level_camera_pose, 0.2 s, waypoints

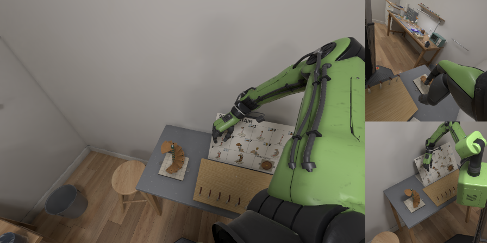R 176 551 413, -1 99 -10, -97 -4 -24, 17, tips 16 24 125, 15 69 126, 6 44 74, -10 41 66. Base. Head -29 46. Camera 838, 0 72 70, 100 0 0
R544638353499599490403496476017t500500500i500500500m500500500r500500500 B500500500 E500500

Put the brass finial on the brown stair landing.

R544638353499599490403497476017 B500500433
